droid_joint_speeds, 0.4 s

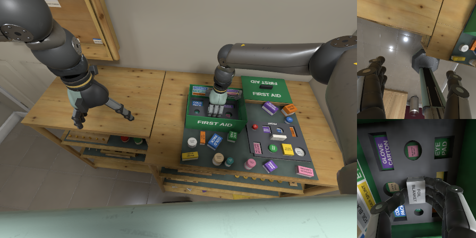R joints 90 26 -116 74 -65 7 -30, 597 -203 904, -2 0 -100, -99 17 2, 31, tips 0 -24 145, 23 24 147, 0 24 147, -23 24 147. L joints 132 45 -120 131 -72 22 -98, 408 210 1141, 0 0 -100, 0 -100 0, 126, tips 0 76 145, 23 -74 147, 0 -74 147, -23 -74 147. Torso joints 834. Base. Camera 126 -3 1548, 55 -3 -83, -5 -100 0

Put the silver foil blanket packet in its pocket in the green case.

[0.00, 0.00, 0.00, 0.00, -0.01, 0.00, 0.00, 0.72, 0.000, -0.052, 0.015, 0.000, 0.034, 0.008, 0.000, 0.034, 0.007, 0.000, 0.033, 0.008, 0.00, 0.00, 0.00, 0.00, 0.00, 0.00, 0.00, 0.00, 0.000, 0.000, 0.000, 0.000, 0.000, 0.000, 0.000, 0.000, 0.000, 0.000, 0.000, 0.000, 0.000, 0.000, 0.000, 0.000]
